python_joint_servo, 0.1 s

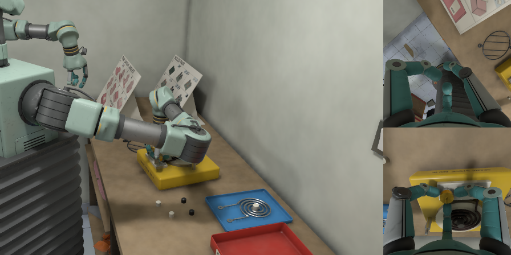R joints 64 52 -67 115 -145 122 172, 440 -267 81, 0 0 -100, 91 42 0, 31, tips 0 -24 132, 20 11 133, -20 12 132. L joints 106 44 -96 106 -123 102 -14, 536 216 239, 26 0 -97, 68 -71 18, 10, tips 0 -1 147, 16 -9 108, -17 -9 108. Torso joints 357. Base. Camera -585 -945 756, 81 44 -40, 50 -86 8
right.servo_j([1.122, 0.908, -1.163, 2.004, -2.532, 2.128, 3.000])
right.gripper.move(0.031)
right.move_thumb(0.000, -0.024, 0.132)
right.move_index(0.020, 0.011, 0.133)
right.move_middle(-0.020, 0.012, 0.132)
left.servo_j([1.842, 0.766, -1.668, 1.856, -2.145, 1.784, -0.248])
left.gripper.move(0.010)
left.move_thumb(0.000, -0.001, 0.147)
left.move_index(0.016, -0.009, 0.108)
left.move_middle(-0.017, -0.009, 0.108)
torso.move(0.357)
base.move(0.000, 0.000, 0.000)

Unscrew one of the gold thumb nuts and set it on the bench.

right.servo_j([1.134, 0.910, -1.179, 2.007, -2.525, 2.117, 2.941])
right.gripper.move(0.022)
right.move_thumb(0.000, -0.019, 0.132)
right.move_index(0.016, 0.009, 0.133)
right.move_middle(-0.017, 0.010, 0.132)
left.move_index(0.016, -0.010, 0.109)
